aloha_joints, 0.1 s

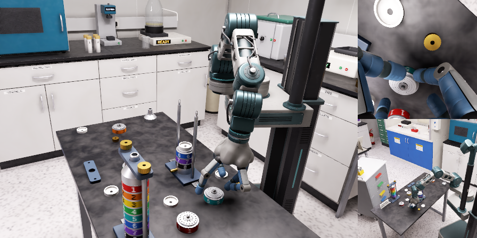R joints -19 -65 49 82 9 47 -26, 302 516 36, 10 2 -99, -23 97 0, 47, tips 0 -33 128, 4 0 154, 0 33 127, -87 0 158. Torso joints 578. Base. Camera 539 1201 573, -11 -90 -42, -99 11 4
[-0.328, -1.142, 0.853, 1.431, 0.151, 0.821, -0.446, 0.29, 0.000, -0.033, 0.128, 0.004, 0.000, 0.154, 0.000, 0.033, 0.127, -0.087, 0.000, 0.158, 0.578, 0.000, 0.000, 0.000]

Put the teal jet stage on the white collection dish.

[-0.329, -1.140, 0.891, 1.433, 0.144, 0.776, -0.437, 0.29, 0.000, -0.033, 0.128, 0.004, 0.000, 0.153, 0.000, 0.033, 0.127, -0.087, 0.000, 0.158, 0.578, 0.000, 0.000, 0.000]
